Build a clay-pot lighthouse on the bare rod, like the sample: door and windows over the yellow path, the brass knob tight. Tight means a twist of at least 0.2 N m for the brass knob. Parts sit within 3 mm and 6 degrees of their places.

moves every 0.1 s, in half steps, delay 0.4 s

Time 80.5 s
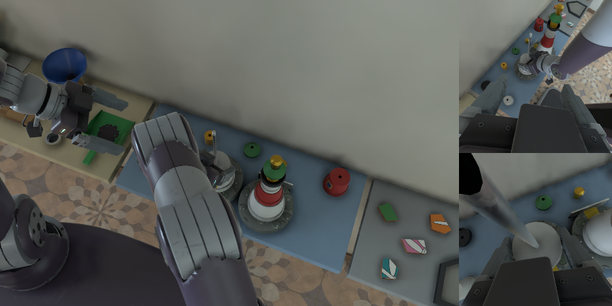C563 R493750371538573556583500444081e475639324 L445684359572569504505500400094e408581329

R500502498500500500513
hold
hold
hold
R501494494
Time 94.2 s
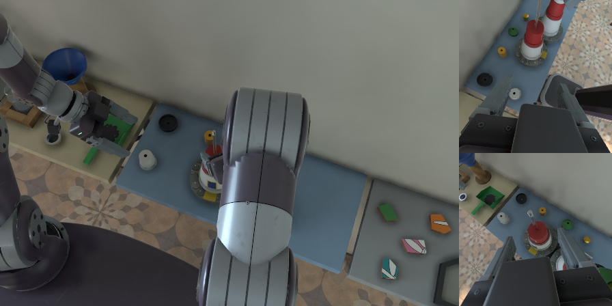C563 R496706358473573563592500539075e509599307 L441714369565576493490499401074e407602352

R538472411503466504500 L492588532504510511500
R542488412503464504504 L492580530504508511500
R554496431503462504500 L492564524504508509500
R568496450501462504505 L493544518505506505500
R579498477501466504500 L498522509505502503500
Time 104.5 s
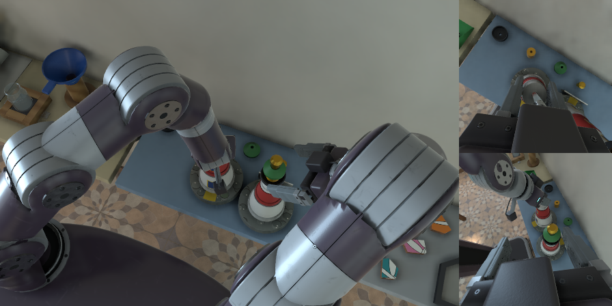C563 R527684335440569540555500583092e536586287 L491724372500585553600500500045e473609329

L497496496500508500500
L500496500500518500500
L500496502500526500500
L500496500500532498500
L502498498500536498500
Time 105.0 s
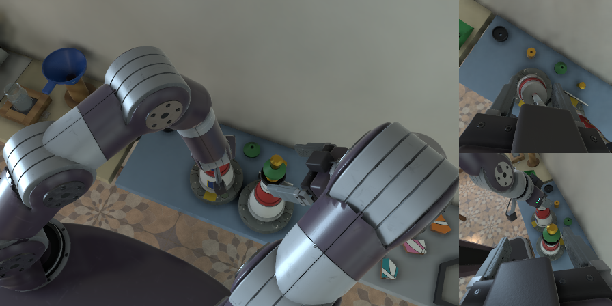C563 R527684335440569540555500583092e536586287 L491724372500585553600500500060e473610329

L501498496500540500500
L501498496500540500500
L500498498500538498500
L502498498500538498500
L502498498500538500500
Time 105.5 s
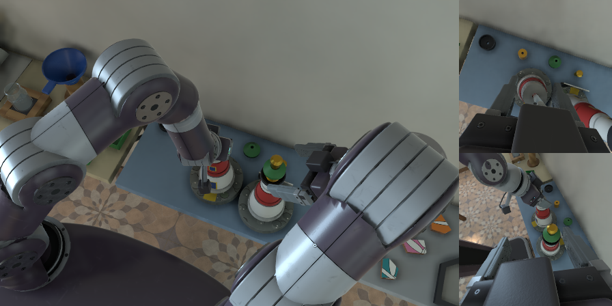C563 R527684335440569540555500583092e536586287 L492724372515585551596500473060e469608331

L502498498500538500500
L502498498500538498500
L501498496500540498500
L501498496500540500500
L501498496500538500500
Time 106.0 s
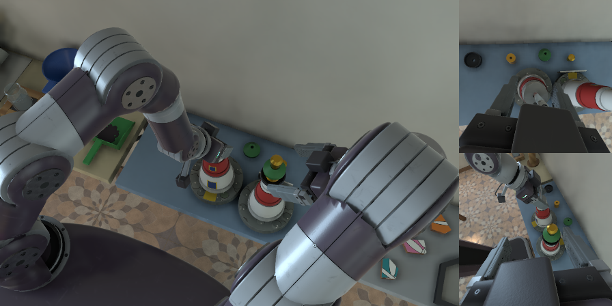C563 R527684335440569540555500583092e536586287 L493724372531585543581501441060e463608334

L501500496500538498500
L501500496500538498500
L501498496500538500500
L501498496500538500500
L499498496498534500500
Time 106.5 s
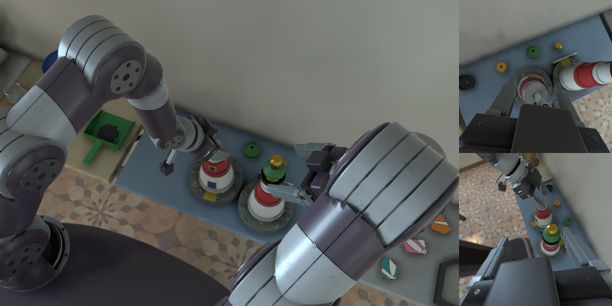C563 R527684335440569540555500583092e536586287 L494724371544585530555501416060e457608340

L499498496498528498500
L499498496500520498500
L499498496
L497498496500504500500
hold
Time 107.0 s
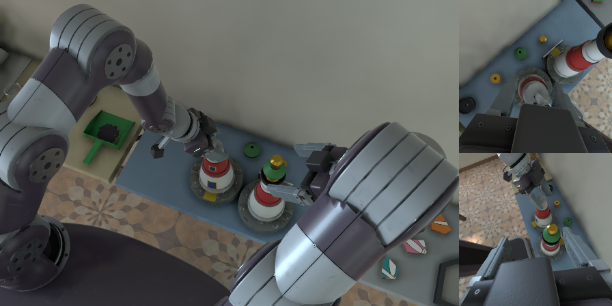C563 R527684335440569540555500583092e536586287 L494724371551585514525500403060e453608346

L498498498500500500468
hold
hold
hold
hold
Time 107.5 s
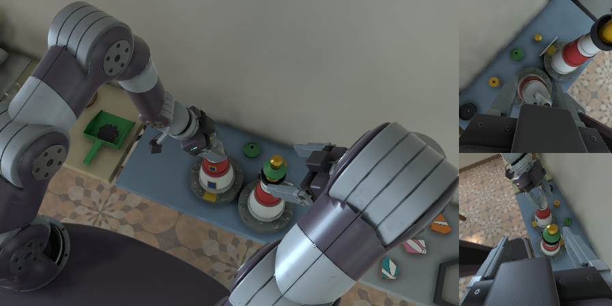C563 R527684335440569540555500583092e536586287 L494724370552585510518500402060e452609347

hold
L499496496500498500500
L498494492500496500500
L497496494500488500500
L497498496500480500500
L498498498500472500500
L496498501500466500500
L496498501500462500500
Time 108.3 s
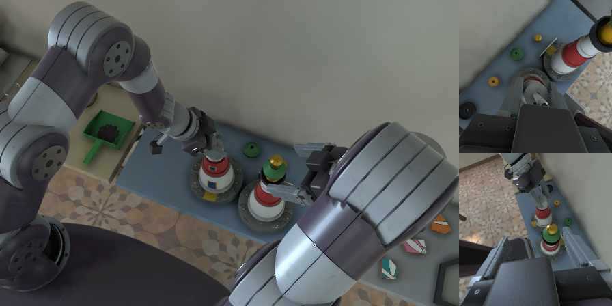C563 R527684336440569540555500583092e536586287 L494723370552585510519500402042e453608346

L496498501500460502500
Re500502500 L496498501500462502500e525496481
L496498501500460500500
L496500499500460500500
L496500499502460500500
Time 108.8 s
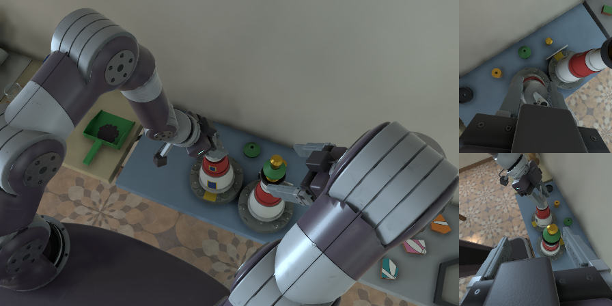C563 R527684335440569540555500583092e536586287 L494723370548584524545500410042e455608342

L496498499500460500500
L496498499500462502500
L496498499500466502500
L496498499500470500500
L498502498500478500500
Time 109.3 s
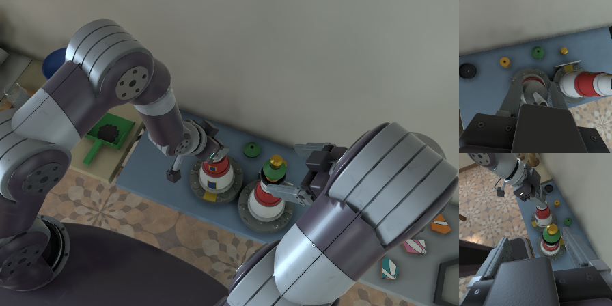C563 R527684336440569540555500583092e535586287 L493723371536584539573500432042e461607337

L499504496500488500500
L499502496500494500500
hold
hold
L499502496500500500518
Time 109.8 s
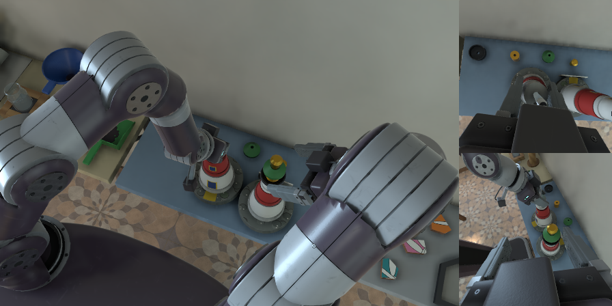C563 R527684335440569540555500583092e535586287 L493724372523585548590500456042e466607332

hold
hold
hold
L498498500
hold
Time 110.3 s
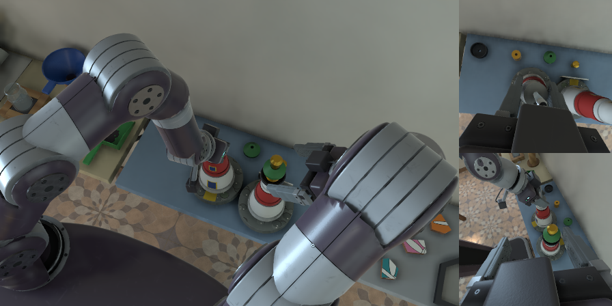C563 R527684336440569540555500583092e535586287 L493724371522585548591500459057e467608332

hold
hold
hold
L495494497
L492478489
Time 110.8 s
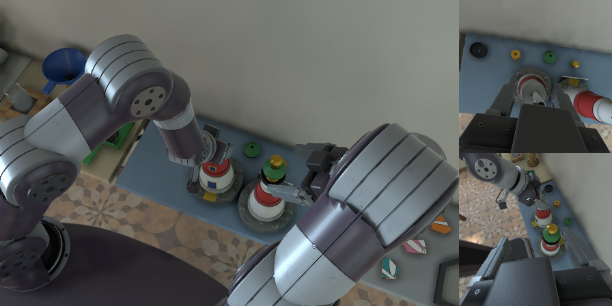C563 R527684335440569540555500583092e535586287 L493724371522585548591500459060e467608332

L488458478
L479436467
L468428461500500500503
L440448465500494500500
L416480473500488500504
L402512488500484500500
L401536503500482500504
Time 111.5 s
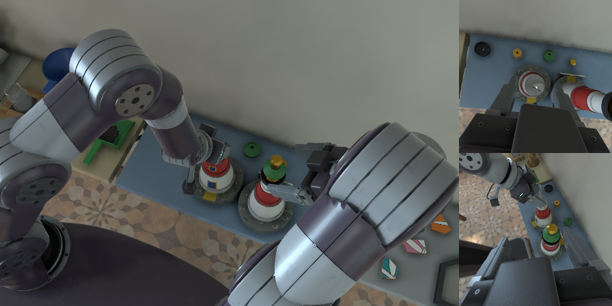C563 R527684336440569540555500583092e535586287 L491716367522585549591500459060e463600328

L408548522500480502500
L418550540500480502503
L434550561500482500500
L452546578500482500503
L466544588500484500500
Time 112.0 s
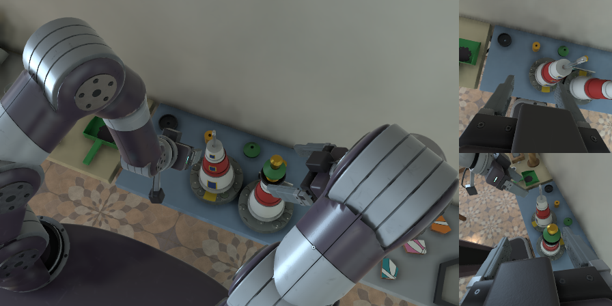C563 R527684335440569540555500583092e536586287 L471713362518584550595499468071e455596327

L476546590500486500500
L484552587500488500500
L489560581500490502503
L494568574502492502500
L499574569502494500500
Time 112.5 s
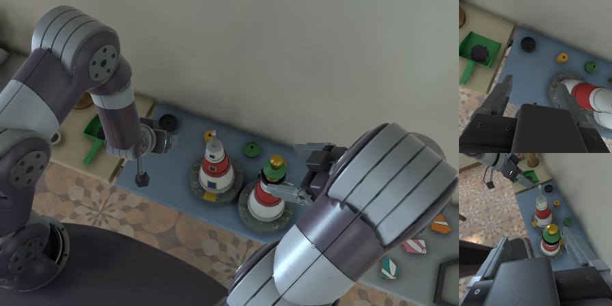C563 R527684336440569540555500583092e535586287 L455726379509585552599499483077e448608345

L501578559
L502574551
L503560538
L503542526
L500522512
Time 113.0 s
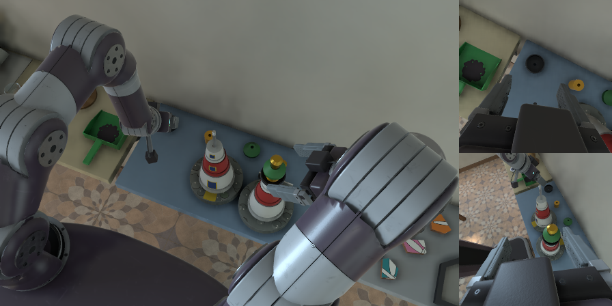C563 R527684336440569540555500583092e535586287 L453743401504585552600500492080e445626358

hold
L500498500
hold
hold
hold
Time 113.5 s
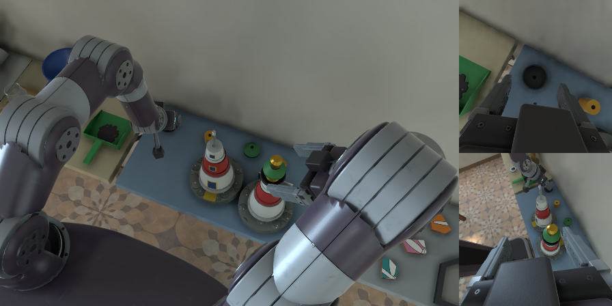C563 R527684336440569540555500583092e535586287 L453758410504585553600500492080e445641363

hold
L502498500
hold
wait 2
L498512509
L497528519
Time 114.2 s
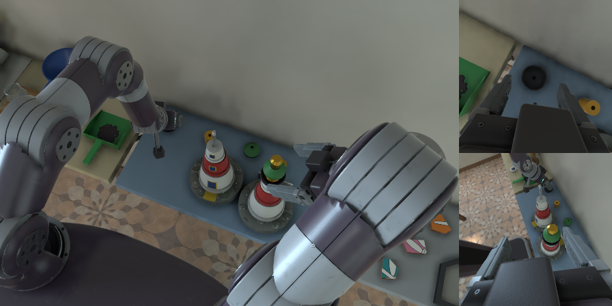C563 R527684336440569540555500583092e535586287 L454758410504585553600500492080e445642363

L499538525
L500538522
L499532516
L500524510
L500518508
L499516506
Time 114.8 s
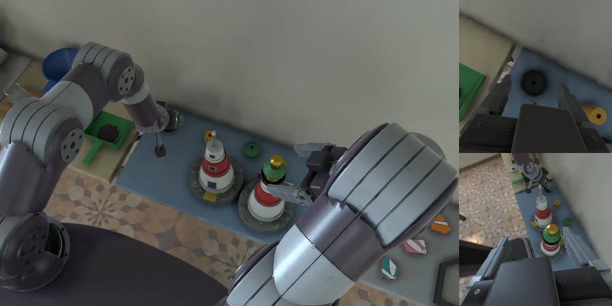C563 R527684335440569540555500583092e535586287 L454763414504585553600500492080e444647364

L498510502
hold
hold
L499498496500500500464
hold
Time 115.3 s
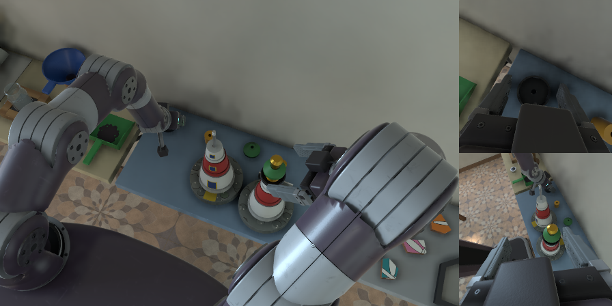C563 R527684335440569540555500583092e535586287 L454770417504585553600500492080e443655365

hold
hold
L498496500
L500476498
L501452496500502500500
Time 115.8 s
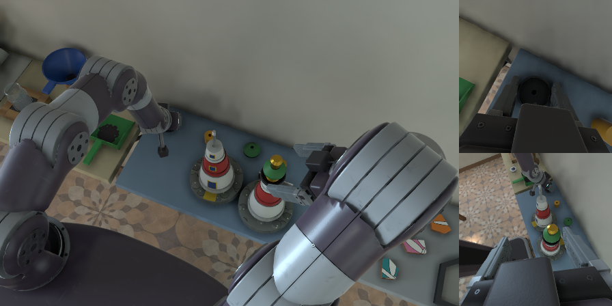C563 R527684335440569540555500583092e535586287 L454770417504585553600500492056e443656365

L508428488500506500500
L515412481500512500500
L525406469500518500500
L533410461500524500500
L538412454500528500500
L538410452498528498500
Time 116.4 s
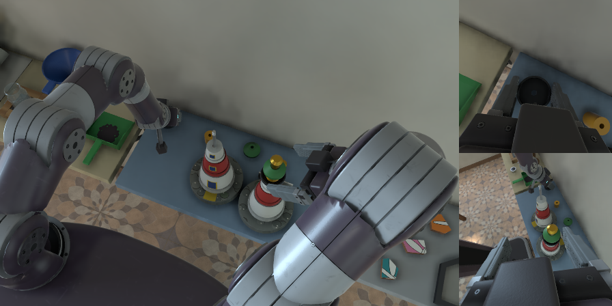C563 R527684336440569540555500583092e535586287 L455762416505585553599500490056e444647364

L538410454498528498500
L540412454498528500500
L540414452500528500500
L540412452500528500500
L538412452498528498500
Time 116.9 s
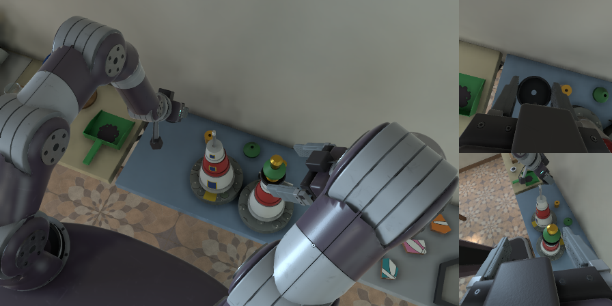C563 R527684336440569540555500583092e535586287 L463738407516585551595500470056e445623357

L538412452498528498500
L539412450500530500500
L541414447500530500500
L544430443500534498500
L547450438498536498500
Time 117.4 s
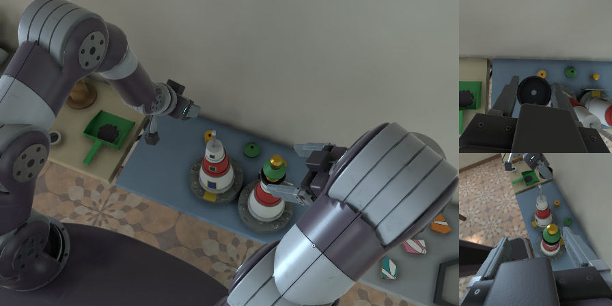C563 R527684335440569540555500583092e535586287 L474716395528585545585500447056e445603344

L549476438498536500500
L544496443500532500500
L534506453500526498500
L524506465500520498500
L510504480
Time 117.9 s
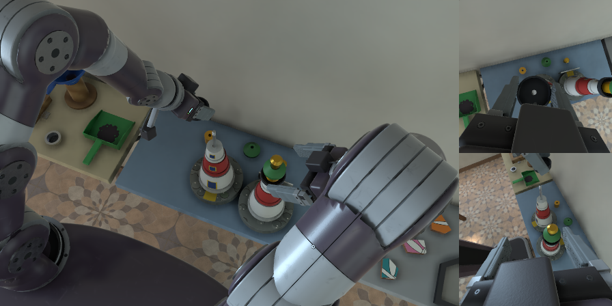C563 R527684335440569540555500583092e535586287 L485696381540585536567500426056e442587331

hold
L497498496
hold
hold
L502508498
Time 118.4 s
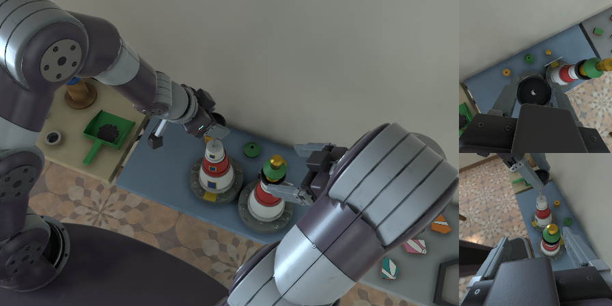C563 R527684335440569540555500583092e535586287 L493697371546585527551500414056e446587329

L501520496
L499524496
L500520498
L498512498
hold
hold
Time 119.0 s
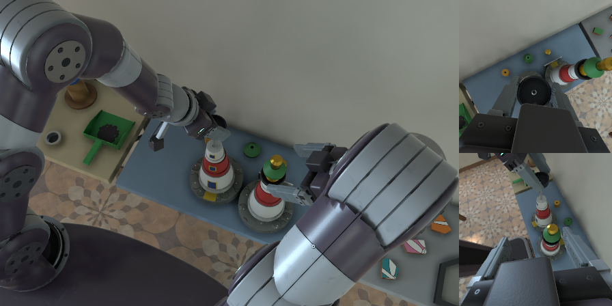C563 R527684335440569540555500583092e535586287 L494699370546585527551500414056e447589330

hold
hold
L498516498
L498534498
L498546498
L498550498
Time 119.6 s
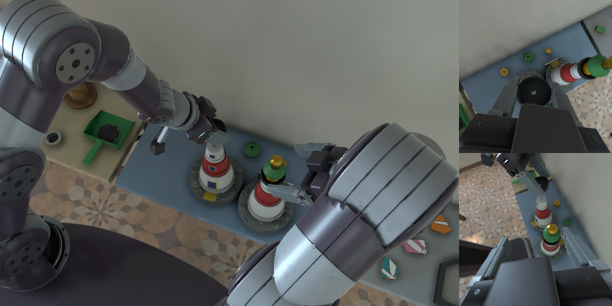C563 R527684335440569540555500583092e535586287 L494702370546585527551500414056e448591331

L498544498500500500500
L498534498
L498526498
L498518498
L498508498
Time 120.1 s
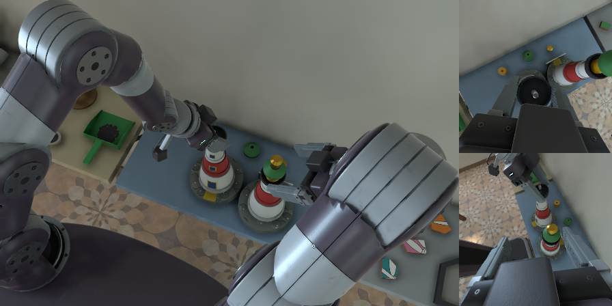C563 R527684336440569540555500583092e535586287 L494711370546585527550500414056e452598336

L498502498
hold
hold
L498498498500500500520
hold
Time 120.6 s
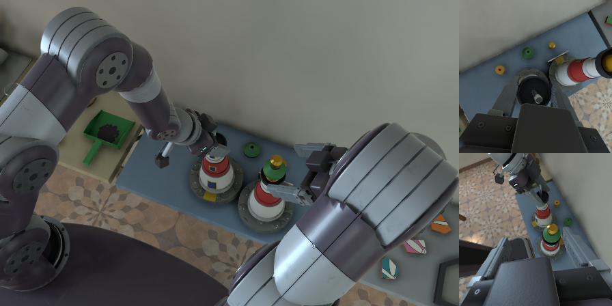C563 R527684335440569540555500583092e535586287 L494718370546585527550500414056e454603339

hold
hold
L493488495
L484470491
L473448485
L461430477
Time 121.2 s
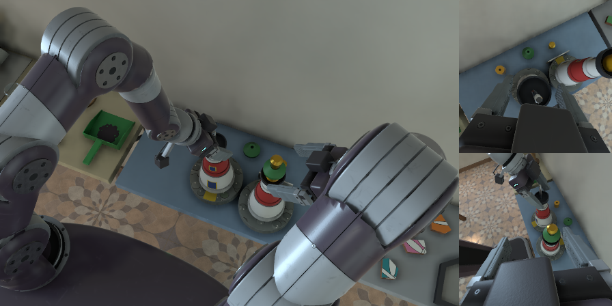C563 R527684335440569540555500583092e535586287 L494718370546585527550500414076e454603338

Re500500498 L442438472500496500495e454440470
L423470470500492500500
L416512477498488500494
L419546491498484500500
L438564516500482502495
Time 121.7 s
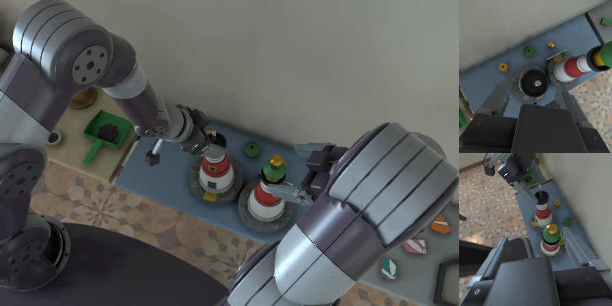C563 R527684336440569540555500583092e535586287 L489709367546585527550500414076e448594333

L465568550500482502500
L491562571500484502496
L508556582500486500500
L517556580500488500500
L524562575502490500500
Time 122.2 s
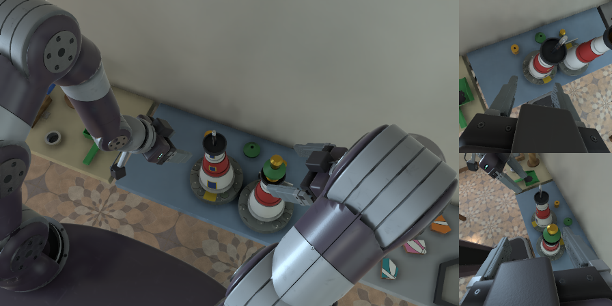C563 R527684335440569540555500583092e535586287 L470713364543585532560500420061e441595338

L529570566502492502497
L533574557
L535576546
L534578538502498500500
L530568531
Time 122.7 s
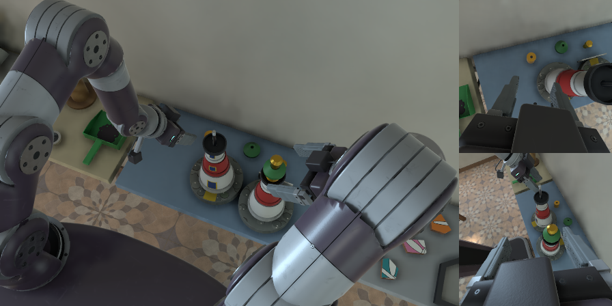C563 R527684336440569540555500583092e535586287 L471727383539585535568499427057e444612352

L522550520
L514530511
L507512505
hold
hold
